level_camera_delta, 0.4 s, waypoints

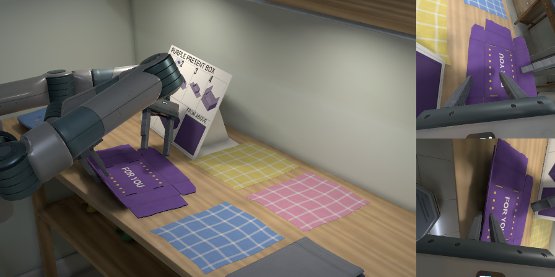R -350 919 1807, 32 88 35, 80 -45 40, 20. L -195 902 1945, -9 76 -64, -71 -50 -49, 79. Base. Camera 1754, -1 41 91, 100 3 0

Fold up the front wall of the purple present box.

R491501519504498502501 L486496513497496504500
